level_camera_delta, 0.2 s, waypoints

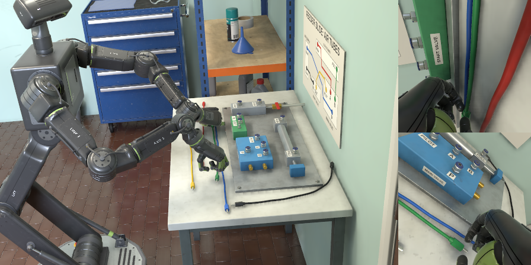R -27 949 1542, -10 100 0, 100 10 0, 11, tips 17 28 106, 18 65 108, 7 44 74, -10 40 66, -21 40 59. L -22 975 1968, -5 61 79, -100 -7 -1, 1, tips 18 -37 105, 19 -61 105, 6 -45 63, -10 -43 56, -22 -42 51. Base. Camera 1802, -4 46 89, 100 8 0

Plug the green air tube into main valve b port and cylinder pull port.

R500500501500500500501t500500501i500500500m500499500r500500500l501500499 L499504503500500501499t501496498i501503500m500500501r500500501l500500500 B500500500
